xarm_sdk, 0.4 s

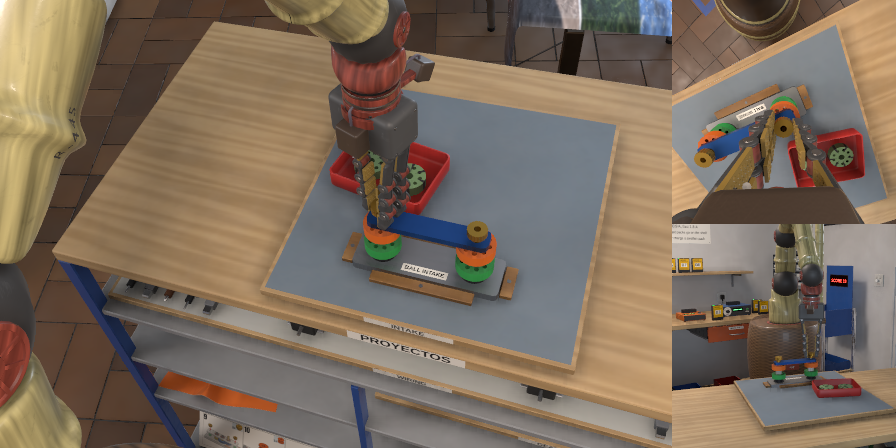R 563 -12 132, 0 0 -100, 27 96 0, 23. Camera 9 -295 868, 53 34 -78, 44 -90 -9
arm.set_servo_cartesian([563.3, -12.3, 132.3, -180.0, 0.3, 164.1])
arm.set_gripper_position(148)

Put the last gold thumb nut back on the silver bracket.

arm.set_servo_cartesian([562.2, -13.2, 132.5, -180.2, 0.2, 108.6])
arm.set_gripper_position(107)
